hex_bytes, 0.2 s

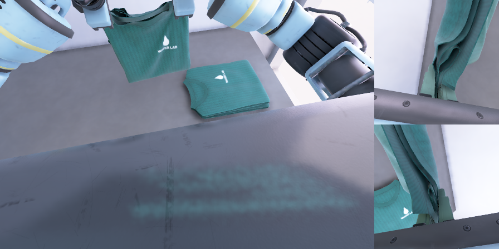R -29 281 529, -14 77 63, -16 -64 75, 9. L -226 284 490, -14 76 63, 15 65 -75, 7. Base. Head -12 63. Camera 1394, 0 89 45, 100 0 0

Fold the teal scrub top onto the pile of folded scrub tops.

800800800800800800F1D800800800800800800F2B8C86CA801800800
